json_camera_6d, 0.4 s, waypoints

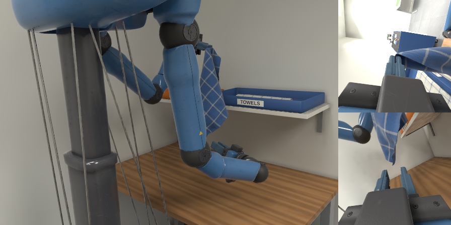R 205 141 1277, -57 -37 73, 75 13 65, 28. L 172 -286 1317, 55 34 -76, -7 93 37, 2. Camera 623, -5 -98 -20
{"right": {"position": [0.205, 0.141, 1.277], "rotation": [0.337, -0.920, -0.201, 0.749, 0.133, 0.649], "gripper": 0.028}, "left": {"position": [0.172, -0.286, 1.317], "rotation": [-0.832, 0.154, -0.533, -0.066, 0.927, 0.370], "gripper": 0.002}}

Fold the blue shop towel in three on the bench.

{"right": {"position": [0.180, 0.121, 1.311], "rotation": [0.328, -0.923, -0.201, 0.753, 0.127, 0.645], "gripper": 0.028}, "left": {"position": [0.171, -0.286, 1.318], "rotation": [-0.827, 0.158, -0.539, -0.065, 0.926, 0.371], "gripper": 0.000}}
